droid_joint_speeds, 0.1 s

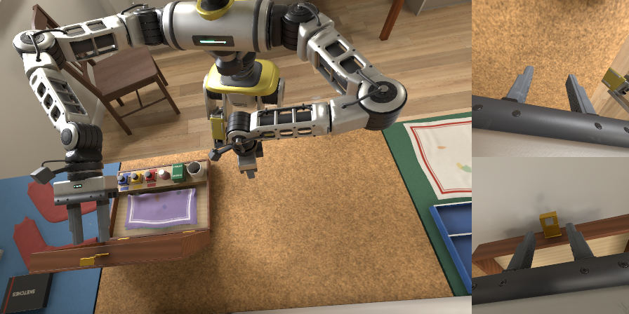R joints 113 37 -114 94 -133 35 -109, 655 -122 328, 86 27 -43, 30 -95 1, 48. L joints 90 42 -99 122 85 -82 9, 350 128 122, 0 0 -100, -95 -31 0, 51. Torso joints 404. Base. Camera 655 267 793, -43 -25 -87, -24 96 -16

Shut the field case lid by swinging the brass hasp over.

[0.00, -0.01, -0.01, -0.02, 0.02, -0.01, -0.01, 0.56, 0.00, 0.00, 0.00, 0.00, 0.00, 0.00, 0.00, 0.53, 0.000, 0.000, 0.000, 0.00]
